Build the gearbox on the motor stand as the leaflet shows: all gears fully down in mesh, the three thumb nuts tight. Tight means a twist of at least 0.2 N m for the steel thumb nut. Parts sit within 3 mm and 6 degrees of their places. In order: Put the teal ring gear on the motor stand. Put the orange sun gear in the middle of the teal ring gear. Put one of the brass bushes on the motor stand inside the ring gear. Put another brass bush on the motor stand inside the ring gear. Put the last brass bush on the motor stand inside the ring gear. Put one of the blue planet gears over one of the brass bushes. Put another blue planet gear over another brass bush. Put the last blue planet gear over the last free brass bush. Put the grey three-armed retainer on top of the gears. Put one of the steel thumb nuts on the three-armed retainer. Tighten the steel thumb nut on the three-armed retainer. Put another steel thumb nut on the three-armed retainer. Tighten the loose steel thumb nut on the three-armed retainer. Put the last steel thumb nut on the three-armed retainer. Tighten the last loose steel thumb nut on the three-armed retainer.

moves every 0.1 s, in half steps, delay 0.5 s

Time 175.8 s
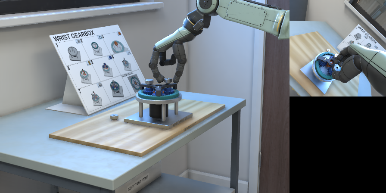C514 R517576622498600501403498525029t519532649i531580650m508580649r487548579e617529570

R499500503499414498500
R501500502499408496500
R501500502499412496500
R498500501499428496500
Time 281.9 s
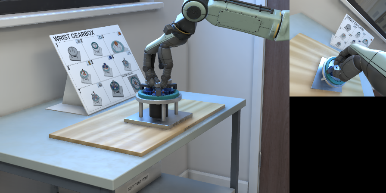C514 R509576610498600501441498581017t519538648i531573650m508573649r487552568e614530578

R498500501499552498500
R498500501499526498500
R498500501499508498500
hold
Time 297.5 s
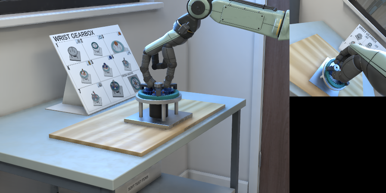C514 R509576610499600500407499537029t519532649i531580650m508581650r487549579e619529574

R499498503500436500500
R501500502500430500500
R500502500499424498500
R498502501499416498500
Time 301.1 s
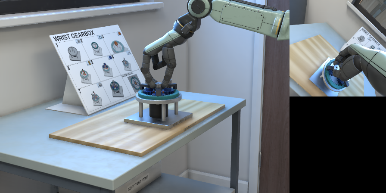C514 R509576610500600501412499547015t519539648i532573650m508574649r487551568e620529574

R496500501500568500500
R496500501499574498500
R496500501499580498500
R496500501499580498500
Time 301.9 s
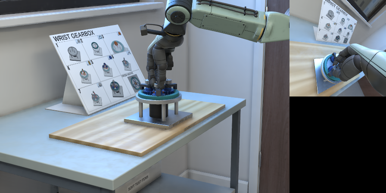C514 R509576609499600502489498599015t519538648i532572650m508573649r486551568e602530579

hold
Rt507521493i497491497m499490496
R499500503499498498500t502508498i499496499m500496499
R501500502499488498500t499500500i501500500m500501500
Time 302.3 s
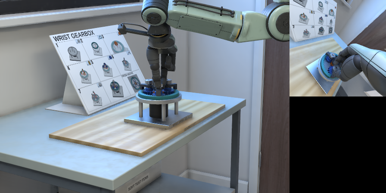C514 R508576609500600502526498597015t516538648i532571649m508574649r486551568e590529579

R501500502497474499500t499500500i501500500
R500500500497450499500t500500499i500501500m500501500
R504502499497428499500i500502500m500501500
R504502501498420501500t500499500i500503500m500503500
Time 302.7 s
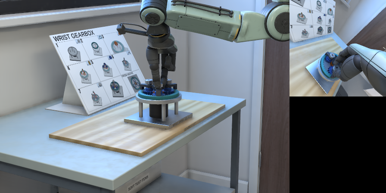C514 R508576610501600503525497597016t517538648i531572650m508574650r486551568e590529579

R504500501500422500500t501496500i500506500m500506500r500499503
R504500501501428502500t502496501i499506500m500505500r500499506
R502502499499434503500m500502500r500499506
R502502499498440501500t502499500r501499507
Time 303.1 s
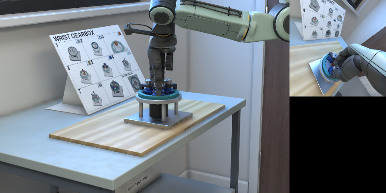C514 R508576610501600501490499599020t517535648i532573650m508576650r486551568e601530579

R502500499500446500500t501501500m500499500r501499506
R503500501501458502500t501501500r500499505
R503502501499470503500
R500500500498484501500
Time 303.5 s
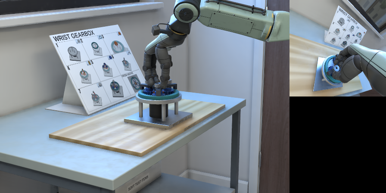C514 R509576610500600501439499579030t518531649i531580650m508581650r486550573e615530578

hold
hold
hold
R500502500t500504500i500496500m500497500
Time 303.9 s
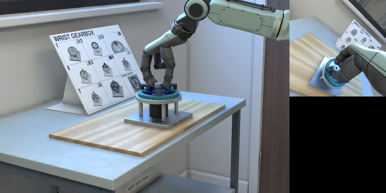C514 R509576610499600501417499555029t519532649i531580650m508580650r486549579e620529575

R502502499501502502500t500507500i500493500m500493500
Rt500505500i500495500
Rt500505500i500495500m500495500
Rt500501500i499499500m500499500
R500500500498504501500t501511497i499494498m500495498r500500498
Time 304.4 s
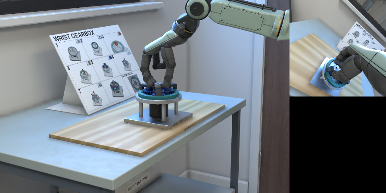C514 R509576610499600501416499554028t519533649i531579650m508580650r486549579e620529575

R500500500498516501500t502521492i498490496m499491495r500500496
R500500500500526500500t503527490i498487495m499488494
R500500500502534499500r500500497
R498498501502536499500t504527491i498486496m500487495r500500497
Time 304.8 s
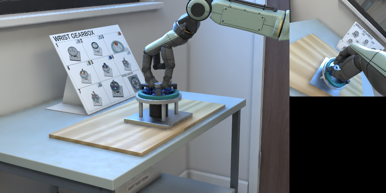C514 R509576610499600501416498554019t519536649i531575651m508574650r486549579e620529575

R498498501500536500500t506526491r500500497
R498498501500536500500i497487496r500501497
R498498501500538500500t508526491r500501497
R498500501500538500500
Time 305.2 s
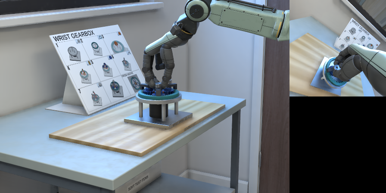C514 R509577609499600501427498568015t517539648i531573650m508573649r486549575e619529576

R498500501499536498500t509525492i497489496m499488495r500501497
R501498502499536498500
R501500502499536498500t511524492r500501497
R501500502499538498500t511523492i498490496m499489495r500501498
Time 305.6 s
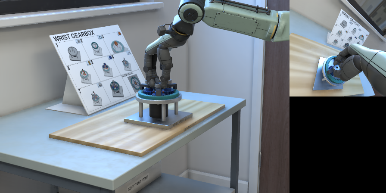C514 R509576609498600502449498586015t515539648i531572650m508573650r486550572e614530578

R501498502499538498500t512523492
R501500502499534498500m500489495
R501500502500522500500
R501498502t513525492i497490497
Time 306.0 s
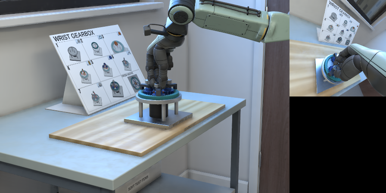C514 R509576609499600502474498596015t515539648i531572650m508574650r486551568e607530579

hold
Rt508526491i497489496m499487494
Rt505519494i498492497m499490496
Rt501506498i499497499m500497499
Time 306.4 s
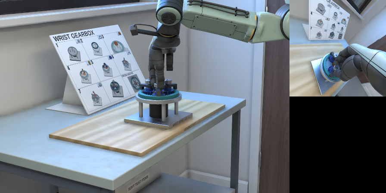C514 R508576609499600502496498600015t515539648i532572649m508574650r486552567e600530579

R503500501499498498500t500499500i500501500m501500500
R503500501499488498500m501501500
R503500501500476500500t500499500i500501500
R503500501500452500500i500501500m500501500
R503502501500432500500t500498500i500503500m500503500
R503500501500428500500t499496500i500507500m500506500r500499504
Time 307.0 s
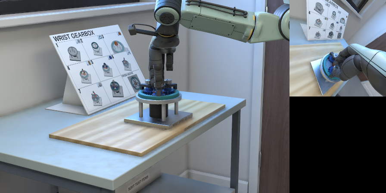C514 R508576609499600502497498600016t520538648i532572650m508575650r486552567e599530579

R504500501501432502500t499496500i499506500r500499506
R502500499499436503500m500502500r500499506
R500500500499444503500t500499500r500499507
R500500500501456502500t500501500r500499506
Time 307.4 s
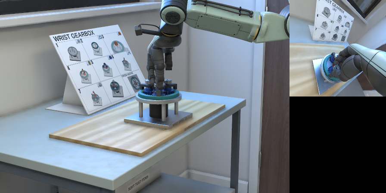C514 R508576610500600502470498595021t520535649i532574650m508576650r486552567e609530579

R500500500501468502500r500498505
R500500500499484503500
hold
R500500500500500500500
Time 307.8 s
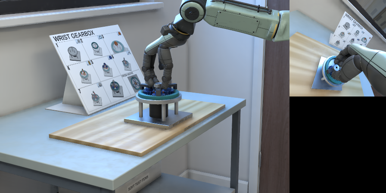C514 R509576610499600501428499569030t520531649i531580650m508581650r486550573e619529576

hold
Rt500502500i500499500m500498500
Rt500505500i500495500m500495500
R500498500i500492500m500491500
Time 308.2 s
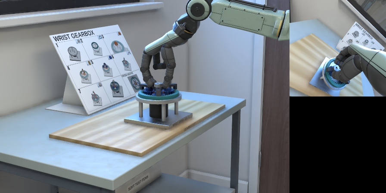C514 R509576610498600501416498554029t520532649i531580650m508581650r486548579e621529575

Rt499505500i500495500m500495500
Rt499500500i500495500m500495500
R500500500500502500500t500506498i499498499m500497498
R500500500500504500500t502517495i498493498m499492497r500501497
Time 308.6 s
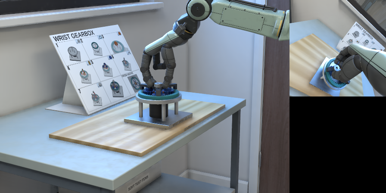C514 R509576610498600501416498554027t520533649i531580650m508579650r486548579e620529575

R502500499500514500500t503527491i498489496m499488494r501500496
R500498500500528500500t503528490i498488496m499487494
R500500500500534500500i498487495m499486494r500500497
R498498501502536499500r500500497
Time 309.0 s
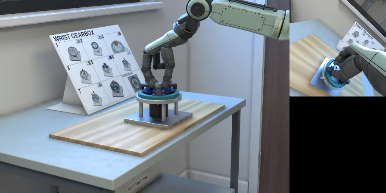C514 R509576610498600501416498554019t519535649i531574650m508574651r486548579e620529575

R498498501502538499500t506527491r500500497
R499498503500538500500t508527491r500501497
R501498502499536498500i497489496r500501497
R501498502499536498500
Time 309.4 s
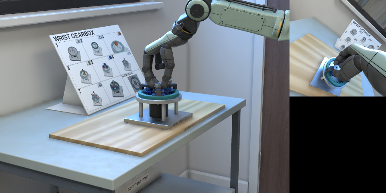C514 R509576609498600501425498566016t518538648i531573650m508573650r487548576e619529576

R501498502500538500500t511526491r500501497
R501500502500538500500
R501500502499538498500t511525492i498490497r500501498
R500500500499538498500t512525492m500488495r500502499
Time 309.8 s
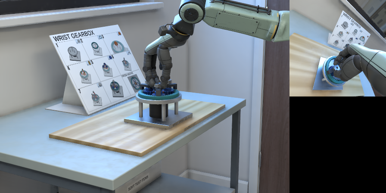C514 R509576609499600502446498584015t515538648i531572649m507573650r487549572e614530578

R498500501499536498500t512524492
R498500501499534498500t513524492
R500500500500522500500t514523492m500489495
hold
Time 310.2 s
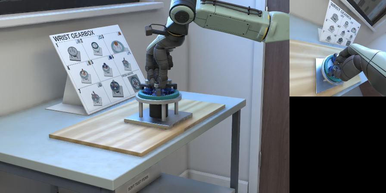C514 R509576609499600502471498596014t515539648i531572649m507572650r487550568e607530579

Rt515522493m500490496
Rm500491496
Rt511516495i498491497m500493497
Rt504506499i499497499m500498499
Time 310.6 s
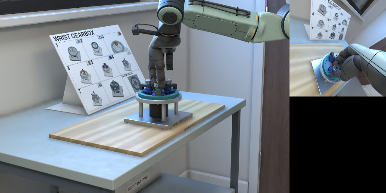C514 R509576609500600502496498600014t513539648i531573650m507572650r487552568e600530579

Rt499500500i500501500m499500500
R496498499t500499500m500501500
Ri500501500
Rt502499500i500501500m500501500
Rt502498500i500503500m500503500
Rt503495500i500505500m500507499r500498503
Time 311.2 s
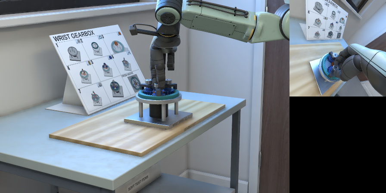C514 R509576610500600502497498600016t514538648i531574650m508572650r487552568e600530579

Rt505495500m500508499r500499506
Rt504497500m501504500r500499506
R501498502r500499507
R501484502r500498505
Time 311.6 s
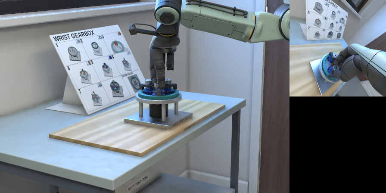C514 R509576609500600502497498600020t514536648i531576650m507574650r487552568e599530579

R500466500r500498505
R500442500499494498500
R500424500499490498500t501501501
R500426500500488500500
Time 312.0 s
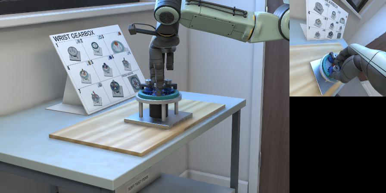C514 R508576609500600502497498600030t518531648i531580650m508581649r487550574e599530579

R500440500500490500500
R500458500500494500500
R498474501
R498488501499498498500
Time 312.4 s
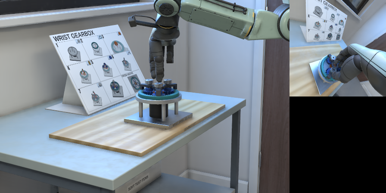C514 R509566610500600502494498600030t519531648i531580650m508581650r487548579e598530579

hold
R500500500500500500500
hold
hold
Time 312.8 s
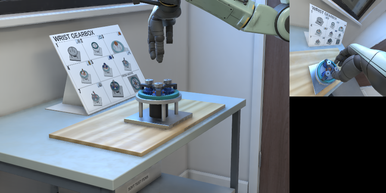C514 R509554610499600502488498599029t520532649i531580650m508581650r487548579e596530579

hold
hold
hold
hold
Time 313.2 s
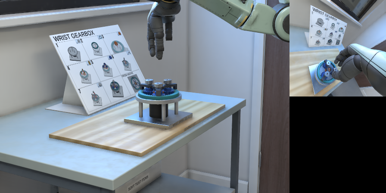C514 R508553610500600502488498599029t520532649i531580650m508581650r487548579e596530579

hold
hold
hold
hold
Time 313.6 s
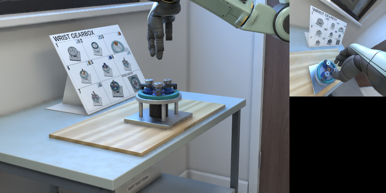C514 R508553610500600502488498599029t520532649i531580650m508581650r487548579e596530579

hold
hold
hold
hold
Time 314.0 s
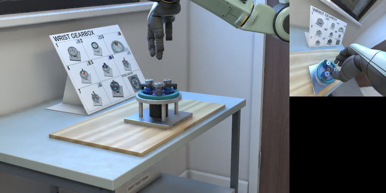C514 R508553610500600502488498599029t520532649i531580650m508581650r487548579e596530579

done
